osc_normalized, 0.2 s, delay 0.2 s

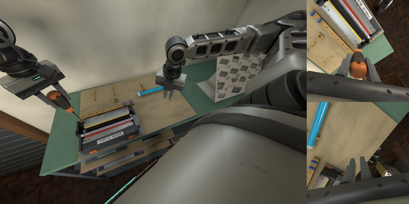R 311 -293 149, 0 0 -100, -86 -50 -1, 13. L 474 72 226, -1 0 -100, -37 93 1, 33. Base. Head -38 51. Camera 100 -46 500, 50 -38 -78, -61 -79 0

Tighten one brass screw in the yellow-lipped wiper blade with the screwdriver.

[0.000, 0.000, 0.000, 0.000, 0.000, 0.000, 0.77, 0.001, -0.001, -0.020, -0.001, -0.002, 0.500, 0.99, 0.000, 0.000, 0.000, 0.000, 0.000]
